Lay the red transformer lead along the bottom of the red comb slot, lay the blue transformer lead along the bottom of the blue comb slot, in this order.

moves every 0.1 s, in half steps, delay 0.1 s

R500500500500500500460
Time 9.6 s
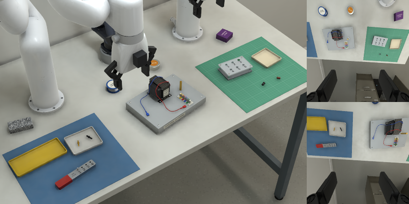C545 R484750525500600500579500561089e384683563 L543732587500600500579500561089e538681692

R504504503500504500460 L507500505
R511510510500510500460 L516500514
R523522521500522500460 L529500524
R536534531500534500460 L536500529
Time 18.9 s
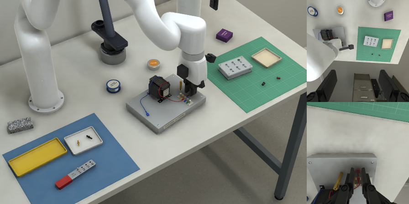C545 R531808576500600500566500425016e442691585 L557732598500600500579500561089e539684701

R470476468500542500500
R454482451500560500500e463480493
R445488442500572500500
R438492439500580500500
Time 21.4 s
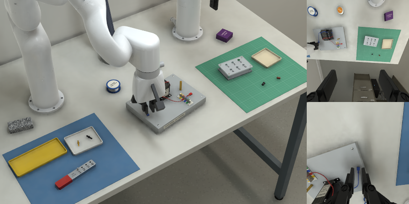C545 R495804549500600500408500461016e413680571 L557732598500600500579500561089e539684701

R498530498500498500500
R500534498
R498530498
R500520500
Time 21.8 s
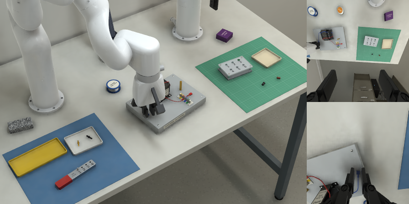C545 R495808549500600500408500460016e417681573 L557732598500600500579500561089e539684701

hold
R500504500
R500504500500500500492
R500504500500500500492
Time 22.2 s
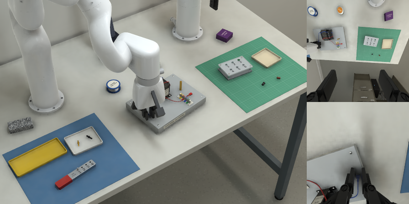C545 R495810549500600500408500460016e420682574 L557732598500600500579500561089e539684701

R500504500500500500492
hold
R500504500500500500489
hold
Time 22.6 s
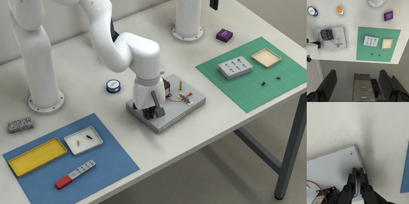C545 R495810549500600500408500460008e420682574 L557732598500600500579500561089e539684701

hold
hold
hold
hold
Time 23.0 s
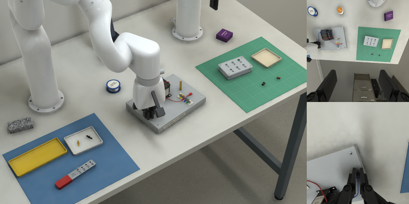C545 R495810549500600500408500460008e420682574 L557732598500600500579500561089e539684701

hold
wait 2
R500498500
R500492502
R502482502500498498500
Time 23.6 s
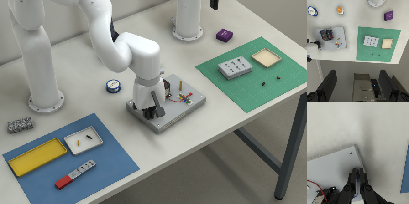C545 R495810549500600500408500460008e420682574 L557732598500600500579500561089e539684701

R506474501498494498500
R518476502496482497500
R534480505492468497500
R549488509489452494500
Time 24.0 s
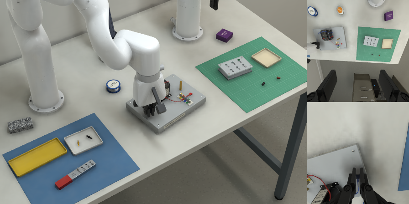C545 R496807549501600499410501456008e416681572 L557732598500600500579500561089e539684701

R557492512485442490500
R563496515486434486500
R561498514488434484500
R560496516490434484500e524506519
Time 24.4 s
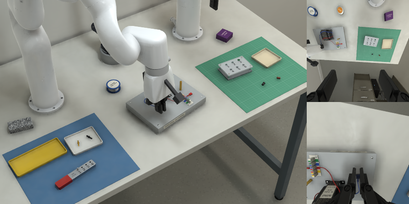C545 R506805551508599492431500427008e420682575 L557732598500600500579500561089e539684701

R556496522490434483500
R552496531493432481500
R547498537495434481500
R543496540497434479500
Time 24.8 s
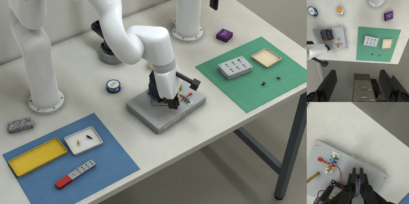C545 R517804555522597493469500405008e425683578 L557732598500600500579500561089e539684701

R540496544499434480500
R538496544501434480500
R538496544502434482500
R535498541504436482500
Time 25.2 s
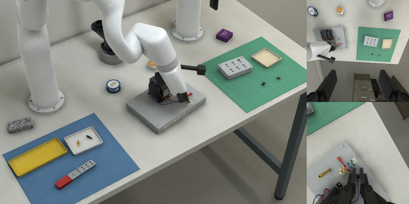C545 R525803563535594505512500401008e428684577 L557732598500600500579500561089e539684701

R531498539506440483500
R526496532506452487500
R517498521503468492500
R509498509503482496500
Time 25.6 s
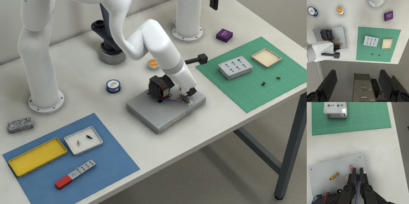C545 R531803571540589522549500413008e432685575 L557732598500600500579500561089e539684701

hold
hold
hold
hold
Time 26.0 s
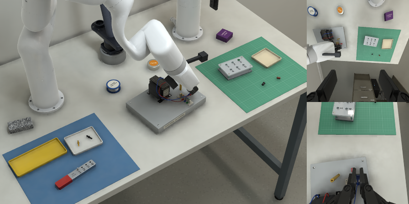C545 R532803572539588526556500417008e432686574 L557732598500600500579500561089e539684701

R500504498
R502506498
R502510498
R502510498
R500510500
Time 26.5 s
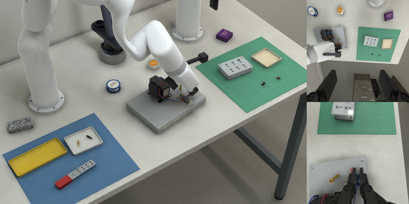C545 R533804572539588526556500417008e433686574 L557732598500600500579500561089e539684701

R500510500
R500510502
R500514500
R506510503
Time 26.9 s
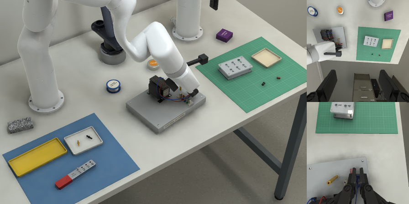C545 R533806572539588526556500417008e435687574 L557732598500600500579500561089e539684701

R511506508
R518500513
R524500517
R526500516
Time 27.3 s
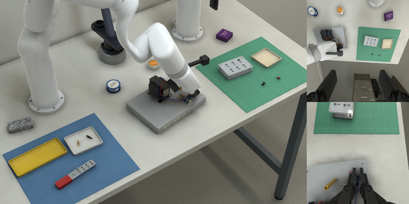C545 R534807573539588526556500417008e437688574 L557732598500600500579500561089e539684701

R522500513
R509500505
R496498499
R485502492
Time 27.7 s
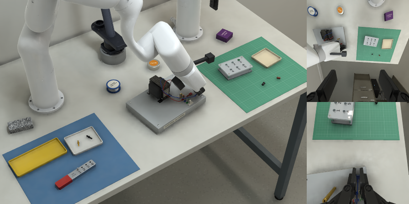C545 R539807575539588526556500417008e439689575 L557732598500600500579500561089e539684701

R484500488
R482500487
R483500490
R489500492
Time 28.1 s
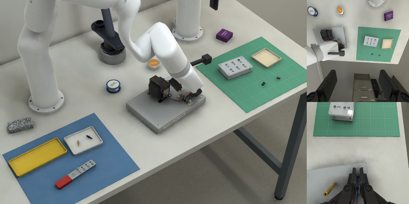C545 R536807574539588526556500417008e438688574 L557732598500600500579500561089e539684701

hold
hold
hold
R500500500500500500510
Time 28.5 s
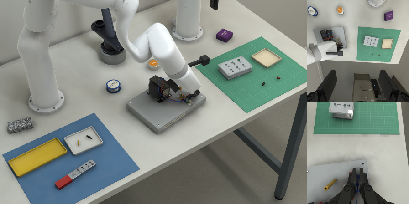C545 R534807573539588526556500417008e437688574 L557732598500600500579500561089e539684701

R500500500500500500507
hold
hold
hold
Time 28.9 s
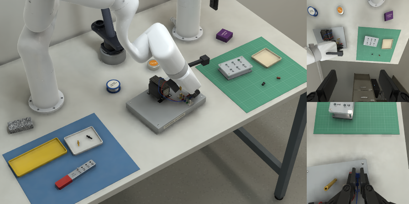C545 R534807573539588526556500417012e437688574 L557732598500600500579500561089e539684701

hold
R500498502
R500494500
R502486500
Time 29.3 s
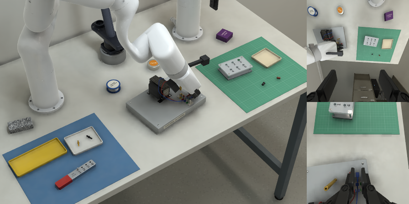C545 R534807573539588526556500417015e437688574 L557732598500600500579500561089e539684701

R503478496498502502500
R503468494497508504500
R498466482495520509500
R494466469492532517500
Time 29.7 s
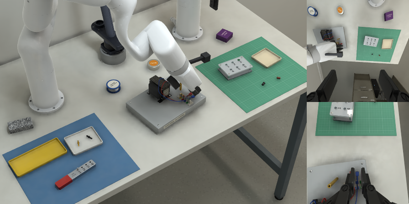C545 R534803572539589525554500416015e434686574 L557732598500600500579500561089e539684701

R490466456489544525500e475490519
R487466448490554531540e481492518
R486468444491560535540
R482470439493562537540
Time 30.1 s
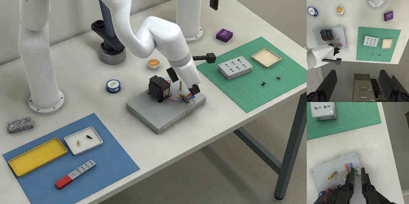C545 R533797565530595510531501405015e430684577 L557732598500600500579500561089e539684701

R484468441495560538540
R483470445499556534540
R489476460500542526540
R492484473502530518540
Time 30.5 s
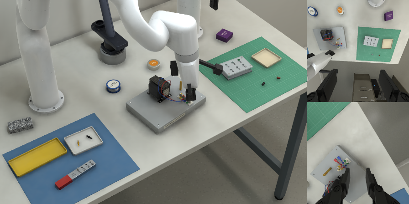C545 R530791554509600500492500400041e431685578 L557732598500600500579500561089e539684701

R496492487502516512540
hold
hold
hold
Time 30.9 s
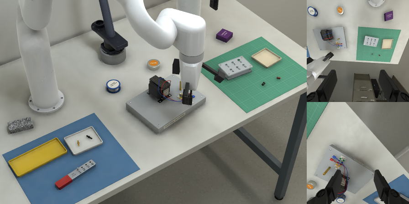C545 R528789551500600500478500403076e434686578 L557732598500600500579500561089e539684701

hold
hold
hold
hold
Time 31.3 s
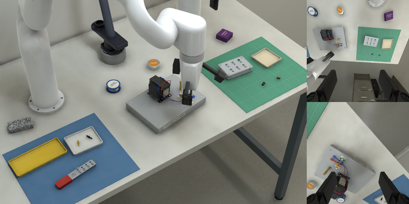C545 R528789551500600500478500402089e434686578 L557732598500600500579500561089e539684701

hold
hold
hold
hold
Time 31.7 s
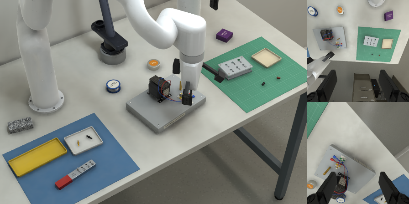C545 R528789551500600500478500402089e434686578 L557732598500600500579500561089e539684701

hold
hold
hold
hold
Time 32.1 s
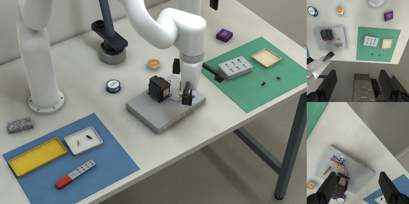C545 R528789551500600500478500402089e434686578 L557732598500600500579500561089e539684701

done
